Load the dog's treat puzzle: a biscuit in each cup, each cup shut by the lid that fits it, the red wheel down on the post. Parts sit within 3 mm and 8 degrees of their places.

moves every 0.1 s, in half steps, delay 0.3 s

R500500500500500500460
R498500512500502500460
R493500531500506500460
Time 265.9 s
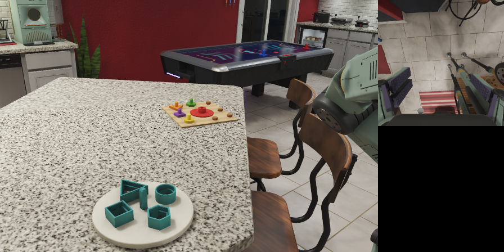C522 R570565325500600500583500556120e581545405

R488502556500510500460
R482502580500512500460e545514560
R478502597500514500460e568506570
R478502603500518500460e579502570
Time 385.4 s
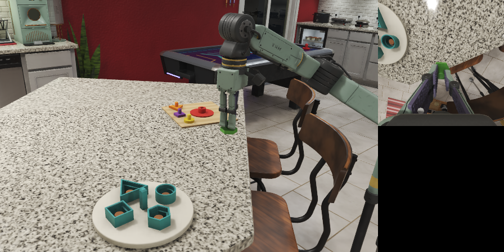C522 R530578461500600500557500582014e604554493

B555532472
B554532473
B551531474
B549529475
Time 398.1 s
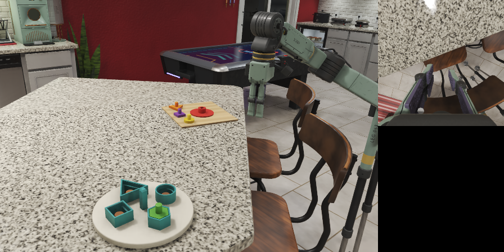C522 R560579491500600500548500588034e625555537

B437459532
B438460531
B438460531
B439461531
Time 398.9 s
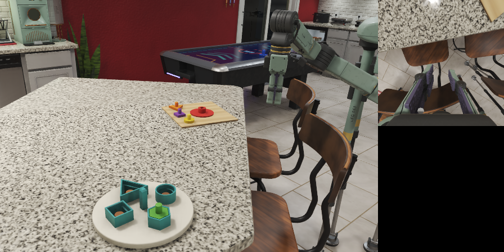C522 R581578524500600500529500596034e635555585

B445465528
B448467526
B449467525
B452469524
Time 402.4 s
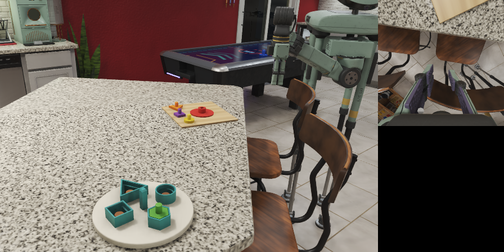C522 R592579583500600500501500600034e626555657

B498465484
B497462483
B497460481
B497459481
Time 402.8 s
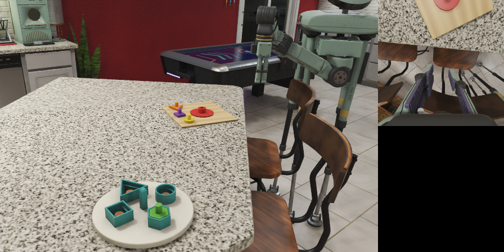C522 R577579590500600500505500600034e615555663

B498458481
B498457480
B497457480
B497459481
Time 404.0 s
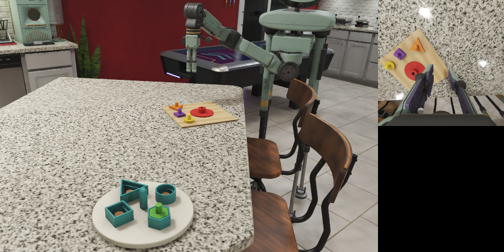C522 R508579632500600500521500598034e558555698

B499489495
B500494497
hold
hold
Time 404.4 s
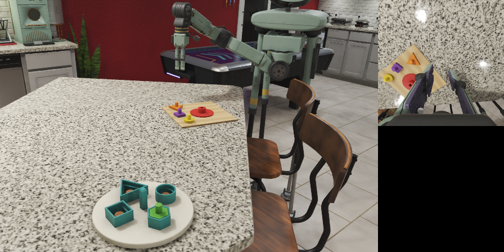C522 R495579642500600500524500597034e546555707

hold
hold
hold
R499506486
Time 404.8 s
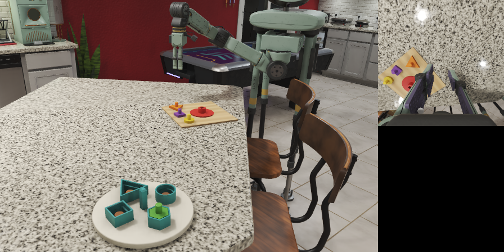C522 R494579643500600500525500597034e546555707

R498516468
R497528449500506500500
R496536435500512500500
R494542425500516500500
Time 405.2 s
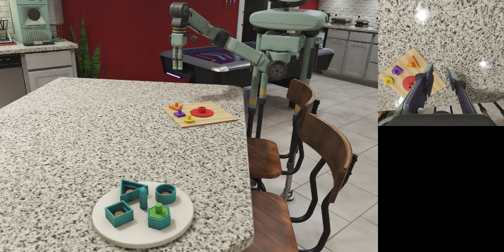C522 R494580640500600500524500597034e546555704

R494546419500520500500
R495548420500520500500
R495552422499520503500
R496556435499518503500
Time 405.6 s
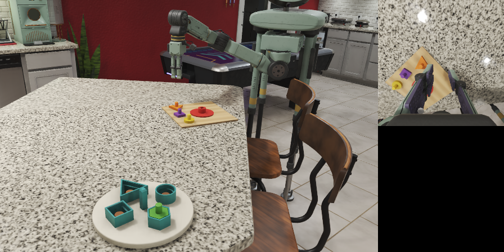C522 R493589624501600500536499593034e544559691

R497556448499516503500
R496550469
R499538486500502500500
R500518496
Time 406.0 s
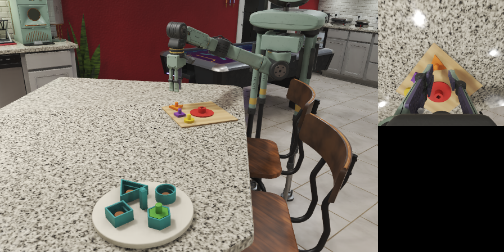C522 R492600610500600500548500588034e545565679

hold
hold
hold
R500510500
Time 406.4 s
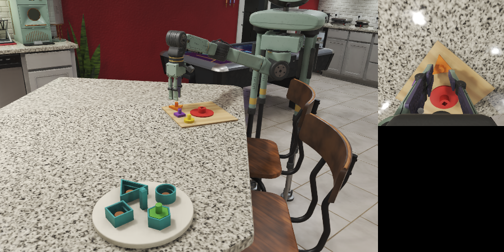C522 R492606608500600500549500587034e544567678

R503520501
R501528502
R501532502
R501530502
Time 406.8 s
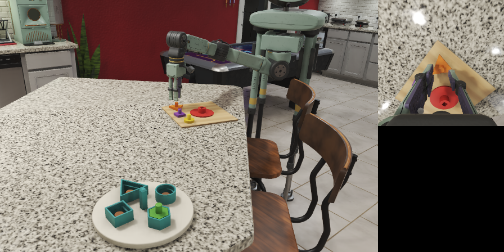C522 R492608608500600500548500587034e543568679

R500522500
R500510500
R500504500
hold
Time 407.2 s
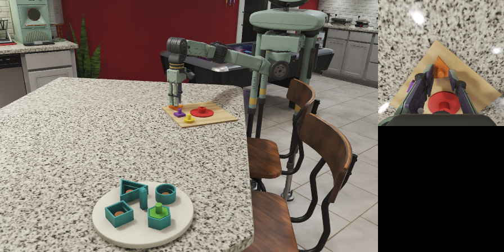C522 R492613608500600500549500587034e542571681

R500500500498500501474
hold
hold
hold
hold
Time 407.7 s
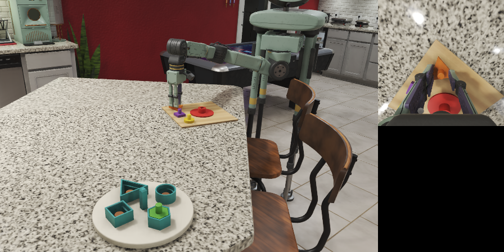C522 R492614608500600500548501587033e542571682

hold
hold
hold
R500500500500500500504
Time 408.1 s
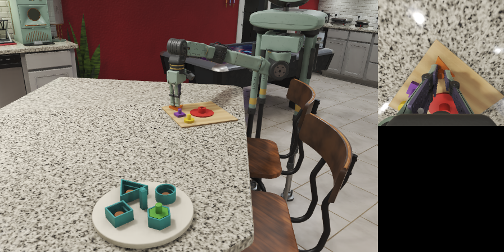C522 R492614608500600499549501587014e542571682

hold
hold
hold
hold
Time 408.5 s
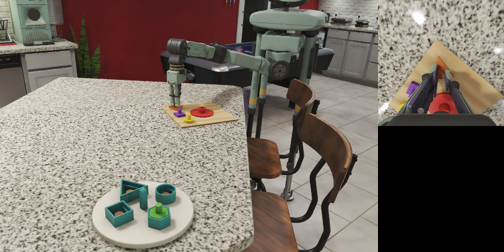C522 R492614608500600499549501587014e542571682

R500482500
R500460500
R500432500502498499500
R500414500502496499500
R501402504500494500500
R501398514500494500500
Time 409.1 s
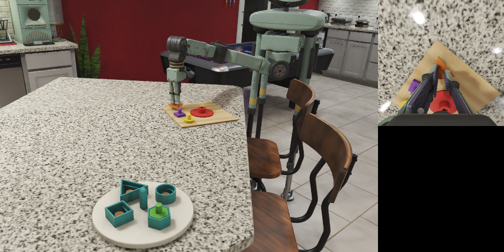C522 R492608609500600500548500588014e544568679

R502410538501494502500
R503426561501494502500
R503452585500494500500
R505476599499494498500
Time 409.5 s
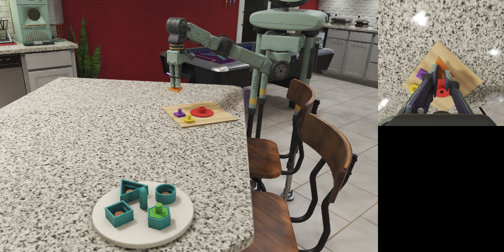C522 R493587611500600500545500589014e549558674

R503494602501494497500
R503500589501494497500
R504502569
R504502548
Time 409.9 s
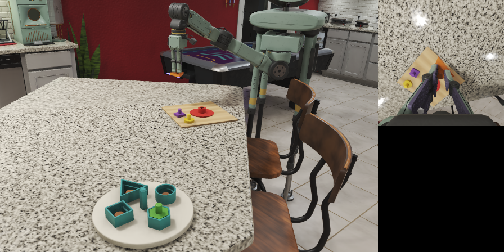C522 R493579627499600500541501591014e547554690

R501502525
hold
hold
hold
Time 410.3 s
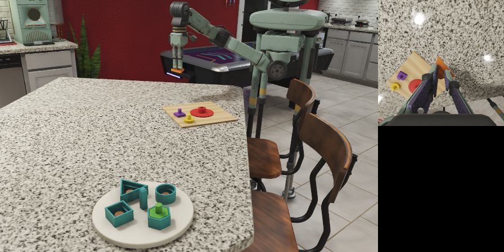C522 R494578643500600500539500592014e546554707

hold
B500503501
B500507502
B500511503
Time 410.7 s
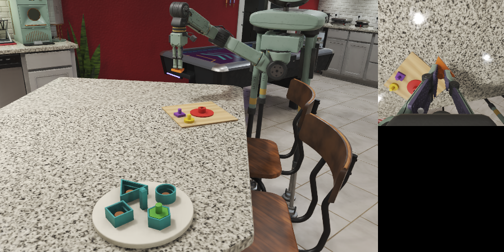C522 R494579643500600500539500592014e546554707

B501515504
B501519505
B501523507
B500528508
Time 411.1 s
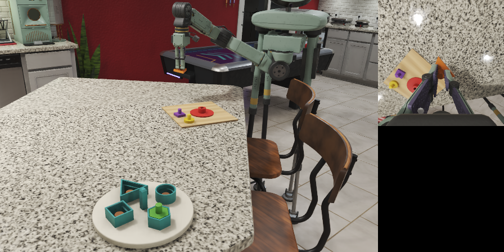C522 R498579641500600500538500592014e549554705

B500531509
B501534510
B501536510
B501538511
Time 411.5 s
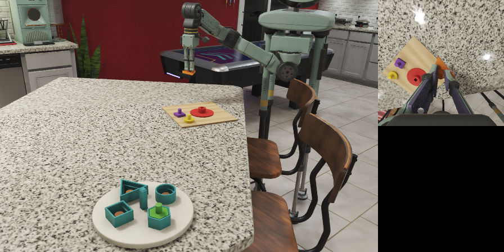C522 R512579631500600500536500593014e562554696

B501540511
B501542512
B501543512
B501544513
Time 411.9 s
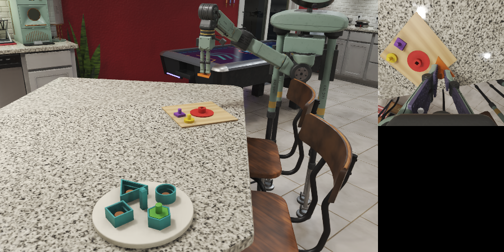C522 R530579619500600500533500595014e579554686

B501544513
B501544513
B501543512
B500542512
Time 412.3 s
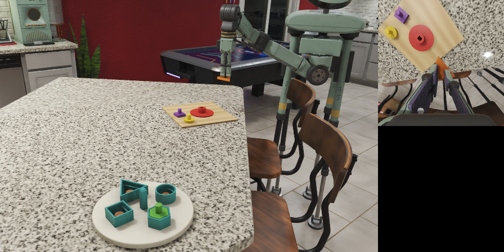C522 R553579606500600500529500596014e598554675

B500539511
B501537511
B501535510
B501532509
